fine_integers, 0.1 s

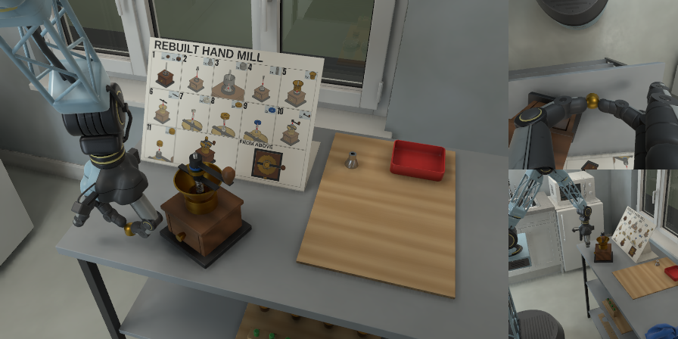R 604 119 73, 0 0 -100, 12 99 0, 16, tips 0 -22 158, 30 104 173, 0 18 160, -30 95 176. Base. Camera 107 -351 769, 70 28 -66, 35 -94 -3
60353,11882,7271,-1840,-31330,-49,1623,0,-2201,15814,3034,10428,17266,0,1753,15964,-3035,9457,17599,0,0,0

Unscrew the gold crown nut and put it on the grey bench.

60264,11974,4031,-5090,-31016,-24,115,0,-1651,15537,3034,10760,17043,0,766,15523,-3034,9424,17613,0,0,0
